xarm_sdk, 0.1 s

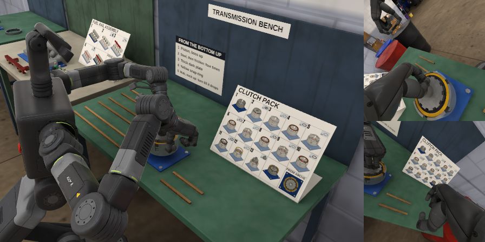R 377 -344 1089, 0 1 -100, 99 17 1, 20, tips 17 22 107, 17 71 108, 6 44 74, -10 41 66, -21 39 60. L 418 -76 977, 0 -2 -100, 15 99 -2, 0, tips 30 -56 114, 21 -56 123, 6 -60 124, -10 -43 56, -22 -42 51. Base. Camera 25 -1056 1713, 37 75 -55, 90 -43 2
right.set_servo_cartesian([377.1, -344.2, 1089.4, 179.7, -0.5, 99.6])
right.set_gripper_position(181)
right.move_thumb(16.6, 22.0, 106.8)
right.move_index(16.7, 71.4, 107.7)
right.move_middle(6.1, 43.6, 74.0)
right.move_ring(-9.8, 40.7, 66.2)
right.move_little(-21.4, 38.7, 59.7)
left.set_servo_cartesian([417.7, -76.3, 977.4, -179.1, 0.3, 171.6])
left.set_gripper_position(0)
left.move_thumb(29.7, -55.9, 114.2)
left.move_index(21.2, -56.4, 123.4)
left.move_middle(6.5, -60.2, 124.1)
left.move_ring(-10.4, -42.7, 55.8)
left.move_little(-21.9, -41.6, 51.1)
base.move(0.0, 0.0, 0.0)

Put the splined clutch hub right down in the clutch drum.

right.set_servo_cartesian([377.2, -343.9, 1089.4, 179.8, -0.5, 99.6])
right.set_gripper_position(182)
right.move_index(16.9, 71.6, 107.6)
right.move_middle(6.1, 43.6, 74.1)
right.move_ring(-9.8, 40.8, 65.8)
right.move_little(-21.0, 39.2, 59.4)
left.set_servo_cartesian([420.9, -70.7, 975.4, -179.6, 0.1, 167.1])
left.move_thumb(16.7, -46.9, 119.2)
left.move_index(22.2, -50.4, 122.4)
left.move_middle(5.5, -52.2, 121.1)
left.move_ring(-10.6, -43.0, 55.6)
left.move_little(-21.4, -41.6, 51.1)
base.move(0.1, 0.2, 0.0)
